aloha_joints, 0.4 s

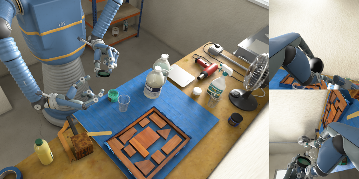R joints 110 22 5 88 -81 79 138, 753 -165 228, -4 93 37, 91 18 -37, 56, tips 27 19 198, 26 131 200, 11 70 119, -18 65 106. L joints 119 4 37 118 -2 87 8, 735 -79 277, 69 -61 -39, -68 -36 -64, 42, tips 26 -29 198, 26 -122 200, 11 -72 101, -18 -69 90. Torso joints 330. Camera 1426 -611 1090, -43 52 -74, 68 72 11
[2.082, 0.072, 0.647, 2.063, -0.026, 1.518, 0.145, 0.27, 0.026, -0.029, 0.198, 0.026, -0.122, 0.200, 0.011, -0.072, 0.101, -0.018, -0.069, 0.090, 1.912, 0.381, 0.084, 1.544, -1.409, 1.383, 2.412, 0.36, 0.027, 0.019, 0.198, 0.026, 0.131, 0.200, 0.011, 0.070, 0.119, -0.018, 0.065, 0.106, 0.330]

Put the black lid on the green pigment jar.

[2.108, 0.065, 0.808, 2.052, 0.431, 1.479, 0.032, 0.17, 0.028, -0.051, 0.195, 0.029, -0.099, 0.197, 0.011, -0.072, 0.101, -0.018, -0.069, 0.090, 1.997, 0.341, 0.035, 1.709, -1.276, 1.240, 2.157, 0.37, 0.027, 0.019, 0.198, 0.026, 0.131, 0.200, 0.011, 0.070, 0.119, -0.018, 0.065, 0.107, 0.330]
